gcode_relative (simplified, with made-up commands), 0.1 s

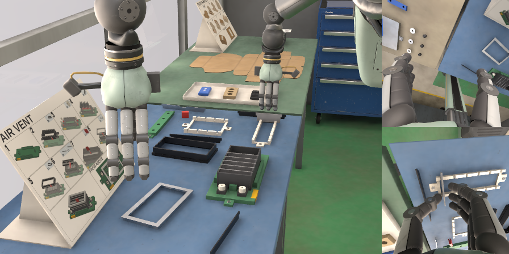R 375 -577 71, 0 15 -99, 0 99 15, 13, tips 0 -16 145, 23 15 147, 0 14 147, -23 14 147. L 478 390 326, -1 1 -100, 34 -94 -1, 126, tips 0 76 145, 23 -74 147, 0 -74 147, -23 -74 147. Base. Camera 166 1087 679, 26 -88 -38, -96 -28 -2

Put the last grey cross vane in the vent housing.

T1 G91 G1 X0.5 Y0.2 Z-2.4 A0.0 B0.0 C0.0 S12.9
